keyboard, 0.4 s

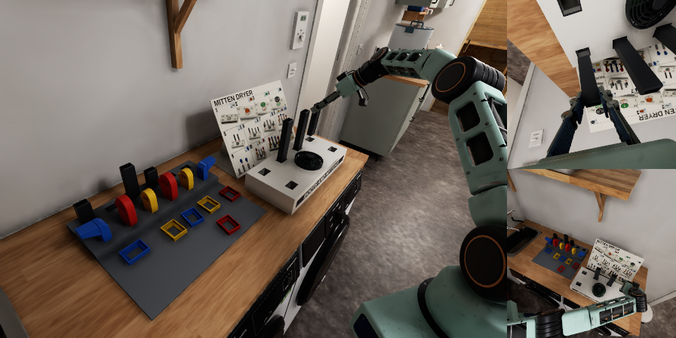R 298 379 993, -51 76 40, -62 0 -79, 33. Base. Camera 604, 5 58 81, 100 -9 0

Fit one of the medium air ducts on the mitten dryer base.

> d1 f5 w1 x33
